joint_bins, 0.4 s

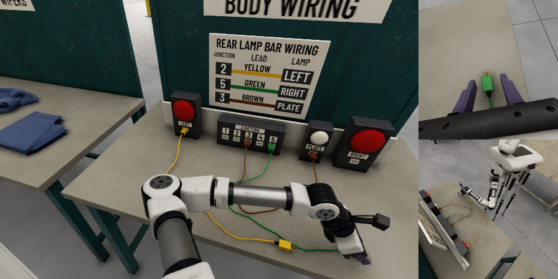R joints -58 77 96 128 101 51 4, 653 -192 41, 19 -65 -74, -96 -30 1, 46. Torso joints 620. Base. Camera 246 41 604, 69 38 -62, 48 -88 0

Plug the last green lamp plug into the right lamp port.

132 125 132 118 122 125 146 88 128 128 128 128
